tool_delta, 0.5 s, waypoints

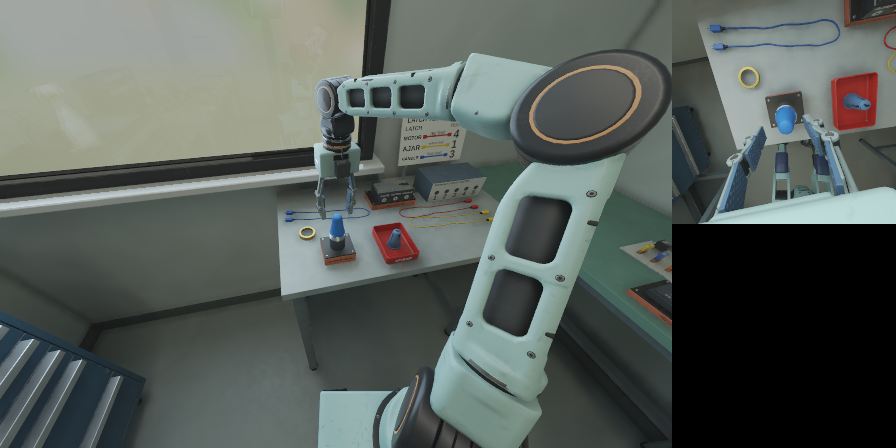R 0 393 490, -1 100 0, 95 1 31, 66. Camera 1438, 0 68 74, 100 0 0

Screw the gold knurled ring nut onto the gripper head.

R579442480500499492508
